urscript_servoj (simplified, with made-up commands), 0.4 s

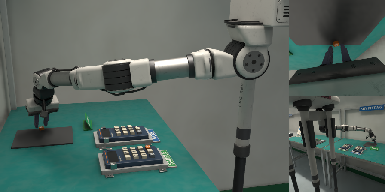R joints 11 84 97 53 -98 -54 18, 793 -506 31, 9 -46 -88, 98 20 0, 24. Torso joints 654. Base. Camera 844 863 508, -32 -91 -27, -94 33 0
servoj([0.1858, 1.4585, 1.6978, 0.9211, -1.7062, -0.9348, 0.3169])
rq_move(199)
set_torso([0.654])
set_base([0.000, 0.000, 0.0000])

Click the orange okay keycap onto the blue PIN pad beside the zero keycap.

servoj([0.1884, 1.4512, 1.6976, 0.9143, -1.7026, -0.9310, 0.3205])
